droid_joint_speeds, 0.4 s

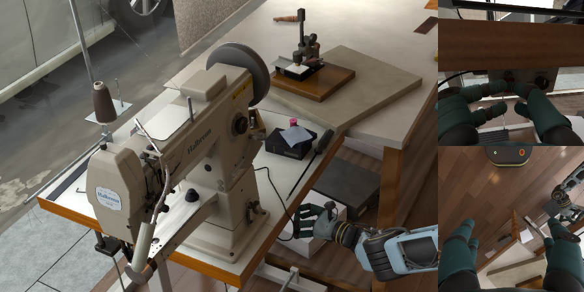R joints 114 2 -97 58 114 -98 -34, 513 20 1002, 0 0 -100, 0 100 0, 112, tips 19 -66 131, 19 66 131, -19 66 131, -19 -66 131. L joints 42 29 -82 46 -43 -67 -136, 641 415 674, 80 60 1, 60 -80 0, 0, tips 1 0 132, 19 -13 106, -19 -13 105, -19 13 105. Torso joints 573. Camera -499 794 1782, 80 -14 -58, -24 -97 -10

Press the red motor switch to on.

[0.00, -0.01, 0.00, -0.02, 0.00, 0.00, -0.01, 0.00, 0.000, 0.000, 0.000, 0.000, 0.000, 0.000, 0.000, 0.000, 0.000, 0.000, 0.000, 0.000, 0.04, -0.08, -0.01, -0.22, -0.02, 0.12, 0.08, 1.00, 0.000, 0.000, 0.000, 0.000, 0.000, 0.000, 0.000, 0.000, 0.000, 0.000, 0.000, 0.000, 0.000]
